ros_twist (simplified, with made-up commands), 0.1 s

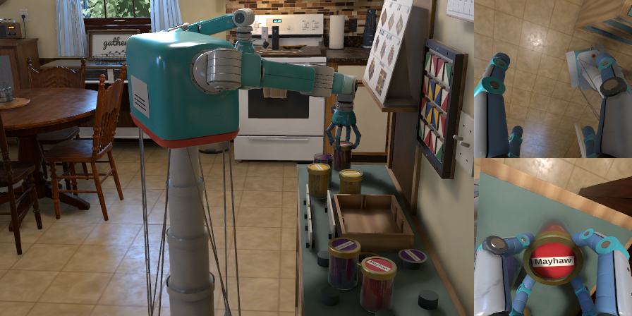R 572 -82 109, 0 1 -100, 57 -82 -1, 66, tips 0 -39 123, 40 0 122, 0 40 123, -40 0 123. L 389 341 319, 0 0 -100, 53 -85 0, 126, tips 0 73 123, 73 0 123, 0 -73 123, -73 0 123. Base. Camera -527 -1585 687, 39 86 -32, 91 -42 -2

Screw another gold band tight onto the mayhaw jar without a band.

right_twist: {linear: {x: -0.005, y: 0.000, z: -0.009}, angular: {x: 0.01, y: -0.01, z: -1.76}}
right_gripper: {position: 0.052}
right_thumb: {thumb_x: 0.000, thumb_y: 0.000, thumb_z: 0.000}
right_index: {index_x: 0.000, index_y: 0.000, index_z: 0.000}
right_middle: {middle_x: 0.000, middle_y: 0.000, middle_z: 0.000}
right_ring: {ring_x: 0.000, ring_y: 0.000, ring_z: 0.000}
left_twist: {linear: {x: 0.000, y: 0.000, z: 0.000}, angular: {x: 0.00, y: 0.00, z: 0.00}}
left_gripper: {position: 0.126}
left_thumb: {thumb_x: 0.000, thumb_y: 0.000, thumb_z: 0.000}
left_index: {index_x: 0.000, index_y: 0.000, index_z: 0.000}
left_middle: {middle_x: 0.000, middle_y: 0.000, middle_z: 0.000}
left_ring: {ring_x: 0.000, ring_y: 0.000, ring_z: 0.000}
cmd_vel: {linear: {x: 0.000, y: 0.000}, angular: {z: 0.00}}
